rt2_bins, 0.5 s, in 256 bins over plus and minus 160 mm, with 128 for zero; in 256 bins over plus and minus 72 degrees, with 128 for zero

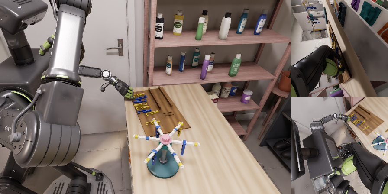R 173 -91 526, -82 1 -57, 42 68 -60, 49, tips 15 15 124, 21 79 125, 4 79 125, -12 80 122, -27 82 110. L 385 409 20, 75 26 -60, -33 95 0, 14, tips 15 -26 124, 15 -67 125, 7 -43 74, -10 -40 66, -22 -39 60. Base. Camera 437 -623 759, 3 81 -59, 100 -2 2

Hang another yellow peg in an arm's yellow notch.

0 128 128 128 128 128 128 123 128 128 128 128 128 128 128 128 128 128 128 128 128 128 128 128 128 128 128 128 128 241 128 123 128 129 133 128 128 128 128 128 128 128 128 128 128 128 128 128
